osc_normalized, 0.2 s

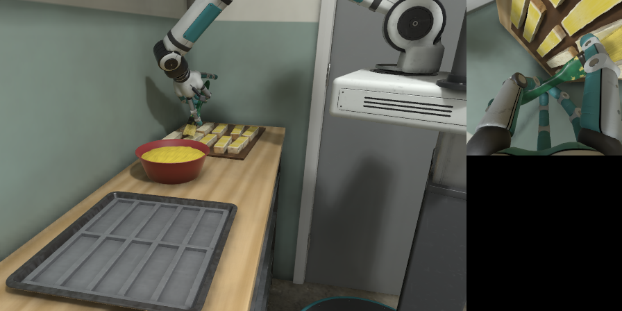R 706 -63 977, 12 -76 -64, 99 15 0, 18, tips 0 -17 147, 89 -29 145, 10 13 147, -11 14 147, -96 -31 142. Base. Camera -24 902 1205, 49 -80 -34, -85 -52 2

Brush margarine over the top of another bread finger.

[-0.033, 0.214, -0.030, 0.000, 0.000, 0.000, 0.96, 0.000, 0.000, 0.000, 0.000, 0.000, 0.000, 0.000, 0.000, 0.000, 0.000, 0.000, 0.000, 0.000, 0.000, 0.000, 0.000, 0.000, 0.000]
